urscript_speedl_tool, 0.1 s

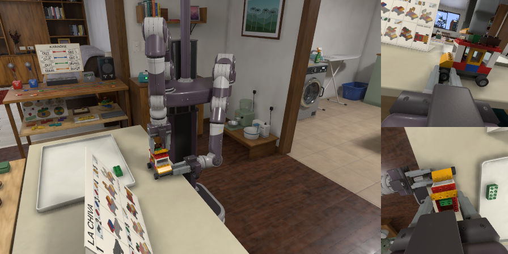R -133 535 960, 0 100 0, -90 0 -45, 63. L -74 640 943, -89 -1 -46, -46 1 89, 27. Base. Camera 662, 0 41 91, 100 -1 0

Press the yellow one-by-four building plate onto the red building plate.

speedl(in_tool([0.000, 0.000, 0.000, 0.00, 0.00, 0.00]), a=5) # right
rq_move(111) # right
speedl(in_tool([0.000, 0.000, 0.000, 0.00, 0.00, 0.00]), a=5) # left
rq_move(255) # left
set_base([0.000, 0.000, 0.00])
